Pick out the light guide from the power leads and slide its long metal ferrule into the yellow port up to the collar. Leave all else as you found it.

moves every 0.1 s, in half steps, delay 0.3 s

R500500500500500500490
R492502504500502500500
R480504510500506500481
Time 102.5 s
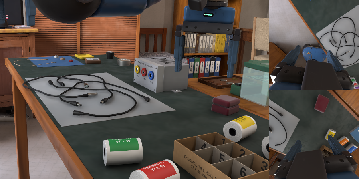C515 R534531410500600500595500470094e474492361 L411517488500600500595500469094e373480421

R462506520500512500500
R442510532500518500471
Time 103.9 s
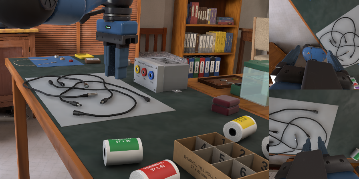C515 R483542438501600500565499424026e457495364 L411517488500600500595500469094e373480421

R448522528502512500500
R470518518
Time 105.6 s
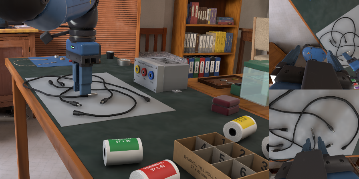C515 R466557448500600499556500417026e454493370 L411517488500600500595500469094e373480421

hold
hold
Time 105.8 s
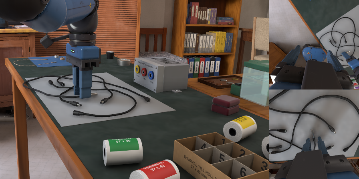C515 R466559448500600499556500417026e454493370 L411517488500600500595500469094e373480421

R500502500500500500474
hold
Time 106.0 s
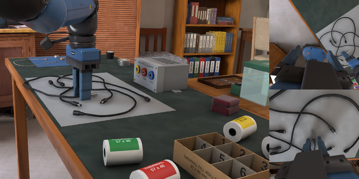C515 R466559448500600500556500417026e454493370 L411517488500600500595500469094e373480421

hold
hold
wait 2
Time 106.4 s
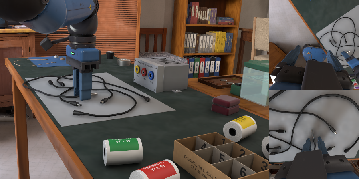C515 R466559448500600500556500417025e454493370 L411517488500600500595500469094e373480421

hold
hold
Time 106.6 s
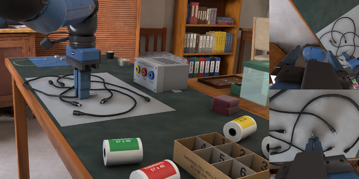C515 R466559448500600500556500417006e454493370 L411517488500600500595500469094e373480421

hold
hold
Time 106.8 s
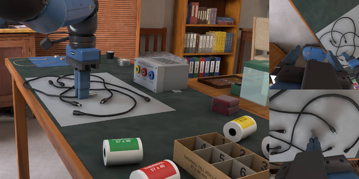C515 R466559448500600500556500417006e454493370 L411517488500600500595500470094e373480421

R502492500
R504480504
R508466516504502502500
R514462528506502504500
R526472550512504506500
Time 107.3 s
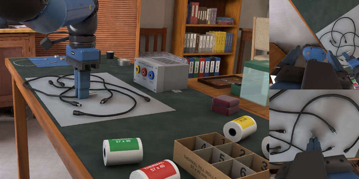C515 R466558448500600500556500417006e454493370 L411517488500600500595500469094e373480421

R534484568516506508500
R538492578520508510500
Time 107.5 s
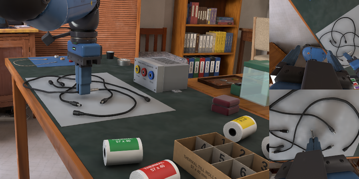C515 R467554451499600502555502417006e455493372 L411517488500600500595500469094e373480421

R540492580522508512500
R540492578522508512500
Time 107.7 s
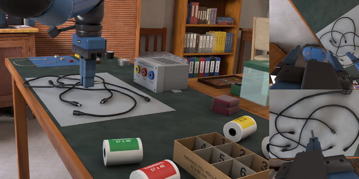C515 R470551457496600507553508416006e457491376 L411517488500600500595500469094e373480421

R538490574520508510500
R534492562516506508500
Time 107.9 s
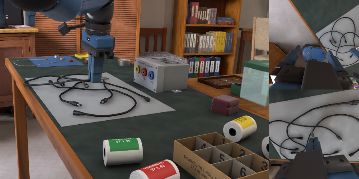C515 R475551466492599514550516415006e460488382 L411517488500600500595500469094e373480421

R532494548512504506500
R532498536508502504500
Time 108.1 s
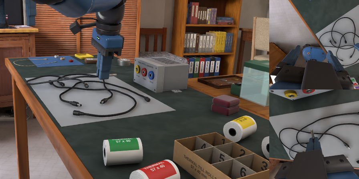C515 R479550475488597522547525415006e464484387 L411517488500600500595500469094e373480421

R532500524506502502500
R526498516
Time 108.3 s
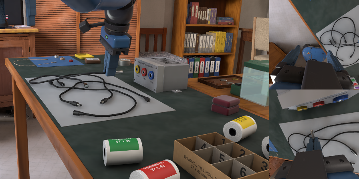C515 R483549481486595527544531416006e466481391 L411517488500600500595500469094e373480421

R520498510
hold
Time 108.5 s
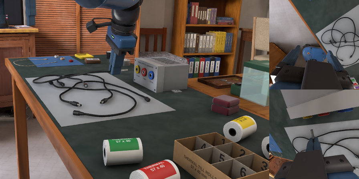C515 R487549485485594530543534416006e469478394 L411517488500600500595500469094e373480421

R502500500
hold
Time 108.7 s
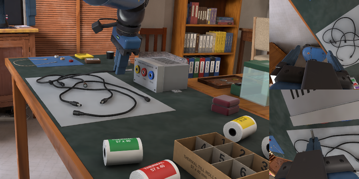C515 R489549486485594531543534417006e470477396 L411517488500600500595500469094e373480421

hold
hold
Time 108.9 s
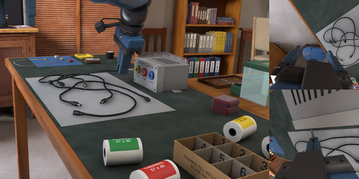C515 R490549487485594531543534416006e471476396 L411517488500600500595500469094e373480421

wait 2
R502500502
R506500504
R508498506
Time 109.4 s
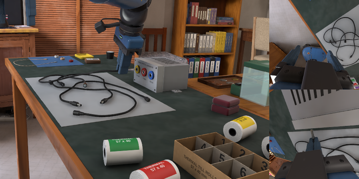C515 R490549487485594531543534416006e471476396 L411517488500600500595500469094e373480421

R510498504
R508498504
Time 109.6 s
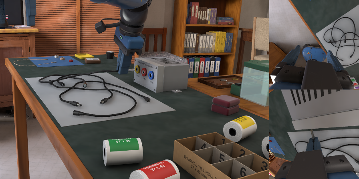C515 R491549487485594531543534417006e471476397 L411517488500600500595500469094e373480421

R504496504
R502496504
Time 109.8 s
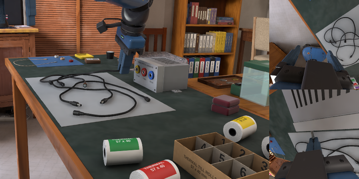C515 R492549488485594531543534417006e472475398 L411517488500600500595500469094e373480421

R502498504
R502500504
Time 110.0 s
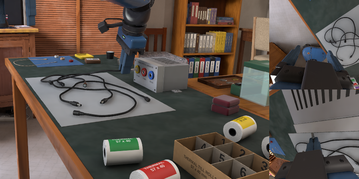C515 R492549488484594530543534416006e472474398 L411517488500600500595500470094e373480421

R500502500
R500502496
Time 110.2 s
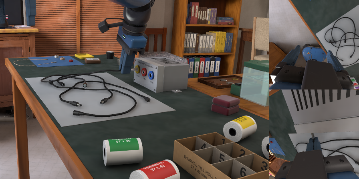C515 R492549488485594530543534416006e473473399 L411517488500600500595500469094e373480421

R500502494
R502500494
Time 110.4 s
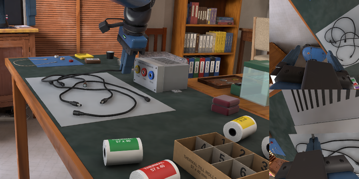C515 R493549489485594531543534416006e473473399 L411517488500600500595500469094e373480421

R502498494
R502496496498500500500
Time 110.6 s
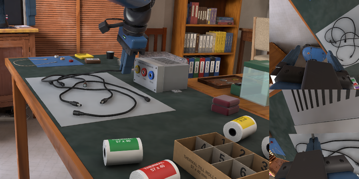C515 R493549488485594531543535417006e472474398 L411517488500600500595500470094e373480421

R502494498
R502494500
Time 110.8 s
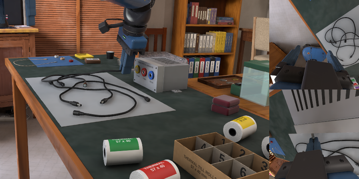C515 R492549488485594531543535417006e472474398 L411517489500600500595500470094e373480421

R504494502
R506496504500500500500
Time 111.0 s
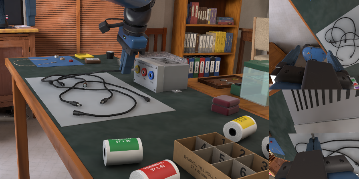C515 R492549488484594530544534417006e472474398 L411517489500600500595500469094e373480421

R508498502
R510498504
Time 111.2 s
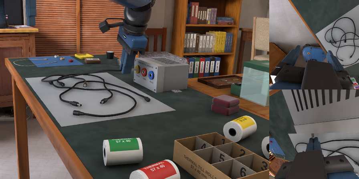C515 R493549488484594530544534417006e473473399 L411517488500600500595500469094e373480421

R514498506
R516498508 L502500500
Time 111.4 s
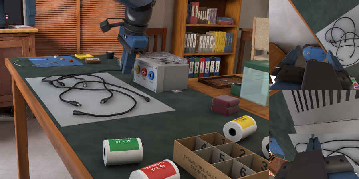C515 R493549488484594530544534417006e473472400 L411517488500600500595500469094e373480421

R518500510
R518498508
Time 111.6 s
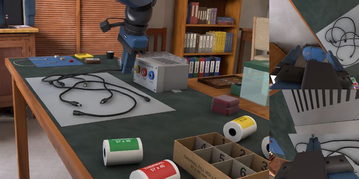C515 R493549488484594529544534417006e474471400 L410517488500600500595500470094e373480421

R514498506
R512498504
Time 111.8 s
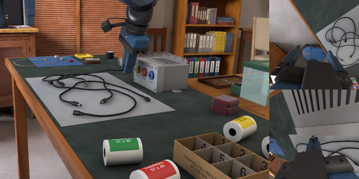C515 R495549490484594530544534417006e475470402 L411517488500600500595500469094e373480421

R510498504
R512498504
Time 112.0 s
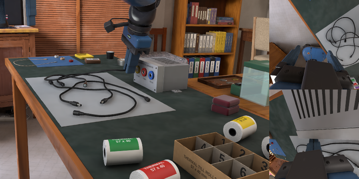C515 R496549490484594530544534417006e476468403 L411517488500600500595500469094e373480421

R512498504 L502500500
R510498504
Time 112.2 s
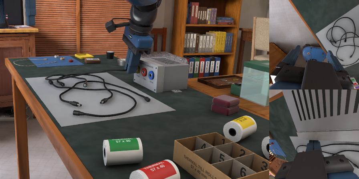C515 R497549490484594530544534417006e476467404 L411517488500600500595500470094e373480421

hold
hold
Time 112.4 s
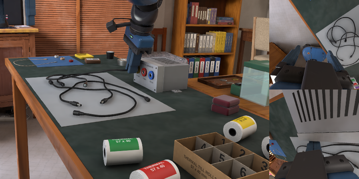C515 R497549491484594530544534417006e477466405 L411517488500600500595500470094e373480421

hold
R502500500500500500500
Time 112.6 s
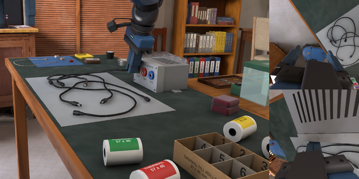C515 R497549491484594530544534417006e477465405 L411517488500600500595500470094e373480421

hold
hold
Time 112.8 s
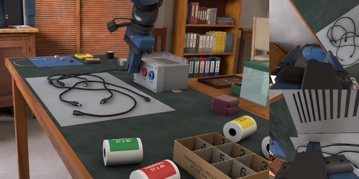C515 R497549491484594530544534417006e477465405 L411517488500600500595500470094e373480421

hold
R502500500500500500524
